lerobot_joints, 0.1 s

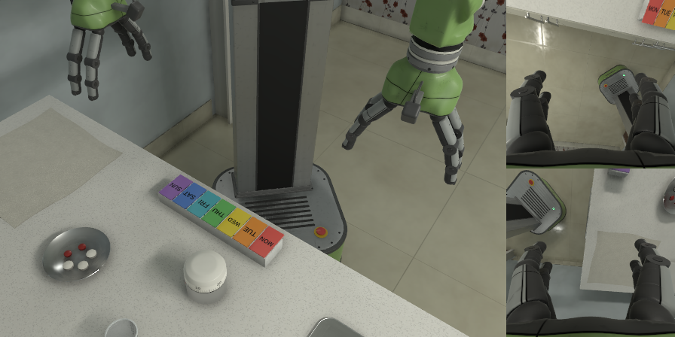R joints 37 -41 93 66 116 156 113, 362 -394 176, 5 1 -100, 82 -58 4, 126, tips 18 -74 147, 18 74 147, -18 74 147, -18 -74 147. L joints -16 36 48 17 136 126 -154, 636 33 176, 0 -1 -100, -59 -81 1, 126, tips 18 74 147, 18 -74 147, -18 -74 147, -18 74 147. Torso joints 845. Camera 1104 -253 633, -71 10 -70, 14 99 0
{"right_j1.pos": 36.7, "right_j2.pos": -40.7, "right_j3.pos": 92.5, "right_j4.pos": 65.9, "right_j5.pos": 115.8, "right_j6.pos": 155.7, "right_j7.pos": 113.0, "right_grip.pos": 100, "right_thumb_x.pos": 18.4, "right_thumb_y.pos": -73.8, "right_thumb_z.pos": 146.7, "right_index_x.pos": 18.4, "right_index_y.pos": 73.6, "right_index_z.pos": 146.7, "right_middle_x.pos": -18.4, "right_middle_y.pos": 73.6, "right_middle_z.pos": 146.7, "right_ring_x.pos": -18.4, "right_ring_y.pos": -73.6, "right_ring_z.pos": 146.7, "left_j1.pos": -16.1, "left_j2.pos": 35.9, "left_j3.pos": 48.5, "left_j4.pos": 17.0, "left_j5.pos": 136.2, "left_j6.pos": 126.0, "left_j7.pos": -154.1, "left_grip.pos": 100, "left_thumb_x.pos": 18.4, "left_thumb_y.pos": 74.0, "left_thumb_z.pos": 146.6, "left_index_x.pos": 18.4, "left_index_y.pos": -74.1, "left_index_z.pos": 146.5, "left_middle_x.pos": -18.4, "left_middle_y.pos": -74.1, "left_middle_z.pos": 146.5, "left_ring_x.pos": -18.4, "left_ring_y.pos": 74.1, "left_ring_z.pos": 146.5, "t1.pos": 845.0}

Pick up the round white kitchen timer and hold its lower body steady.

{"right_j1.pos": 36.6, "right_j2.pos": -40.6, "right_j3.pos": 92.6, "right_j4.pos": 65.7, "right_j5.pos": 115.7, "right_j6.pos": 155.8, "right_j7.pos": 113.0, "right_grip.pos": 100, "right_thumb_x.pos": 18.4, "right_thumb_y.pos": -73.8, "right_thumb_z.pos": 146.7, "right_index_x.pos": 18.4, "right_index_y.pos": 73.6, "right_index_z.pos": 146.7, "right_middle_x.pos": -18.4, "right_middle_y.pos": 73.6, "right_middle_z.pos": 146.7, "right_ring_x.pos": -18.4, "right_ring_y.pos": -73.6, "right_ring_z.pos": 146.7, "left_j1.pos": -16.2, "left_j2.pos": 35.8, "left_j3.pos": 48.6, "left_j4.pos": 17.0, "left_j5.pos": 136.1, "left_j6.pos": 126.1, "left_j7.pos": -154.2, "left_grip.pos": 100, "left_thumb_x.pos": 18.4, "left_thumb_y.pos": 74.0, "left_thumb_z.pos": 146.6, "left_index_x.pos": 18.4, "left_index_y.pos": -74.1, "left_index_z.pos": 146.5, "left_middle_x.pos": -18.4, "left_middle_y.pos": -74.1, "left_middle_z.pos": 146.5, "left_ring_x.pos": -18.4, "left_ring_y.pos": 74.1, "left_ring_z.pos": 146.5, "t1.pos": 845.0}
